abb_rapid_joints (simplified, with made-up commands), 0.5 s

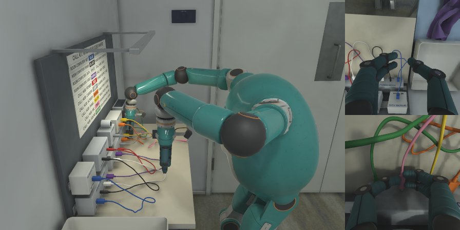R joints 88 59 -83 65 95 -70 -70, 608 -329 29, 9 1 -100, -8 100 0, 3, tips 0 -11 129, 12 8 131, -12 9 131. L joints 99 88 -71 126 104 -87 -29, 381 265 198, 4 0 -100, 0 100 0, 21, tips 0 20 145, 12 -18 146, -12 -18 147. Torso joints 460. Base. Camera 339 1010 682, 2 -93 -38, -100 -2 -1
T_ROB_R: MoveAbsJ [87.9,58.8,-83.0,64.8,94.7,-69.7,-70.1], v10, fine, tool0;
T_ROB_R: g_MoveTo 2.7;
T_ROB_R: Set_thumb [0.0,-11.2,129.5];
T_ROB_R: Set_index [11.5,8.1,131.0];
T_ROB_R: Set_middle [-11.5,9.2,131.0];
T_ROB_L: MoveAbsJ [98.6,87.8,-71.0,125.7,103.7,-87.3,-29.1], v10, fine, tool0;
T_ROB_L: g_MoveTo 20.7;
T_ROB_L: Set_thumb [0.0,19.6,145.2];
T_ROB_L: Set_index [11.5,-18.0,146.2];
T_ROB_L: Set_middle [-11.5,-18.4,146.5];
Set_torso [460.0];
Set_base [0.0,0.0,0.0];

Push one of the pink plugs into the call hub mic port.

T_ROB_R: MoveAbsJ [87.5,60.0,-82.8,67.0,94.0,-69.1,-68.7], v20, fine, tool0;
T_ROB_R: g_MoveTo 0.0;
T_ROB_R: Set_thumb [0.0,9.6,112.7];
T_ROB_R: Set_index [11.5,-9.5,119.4];
T_ROB_R: Set_middle [-11.5,-9.8,118.2];
T_ROB_L: MoveAbsJ [98.7,87.7,-71.0,125.6,103.7,-87.4,-29.1], v10, fine, tool0;
T_ROB_L: g_MoveTo 20.8;
T_ROB_L: Set_thumb [0.0,19.1,145.5];
T_ROB_L: Set_index [11.5,-18.1,146.2];
T_ROB_L: Set_middle [-11.5,-17.9,146.4];
Set_base [0.8,0.0,0.1];
